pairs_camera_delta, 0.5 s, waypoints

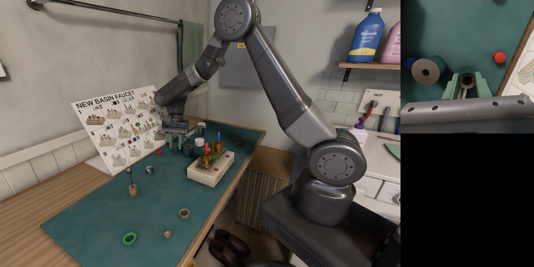R -112 56 833, -5 94 34, -99 -9 11, 31. Base. Camera 441, 0 -91 -42

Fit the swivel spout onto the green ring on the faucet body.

position x=-1 y=-4 z=-3 rotation rx=+2.7 ry=+0.7 rz=-1.5 grip=-10 | base forward=+0 left=+0 turn_left=+0.0
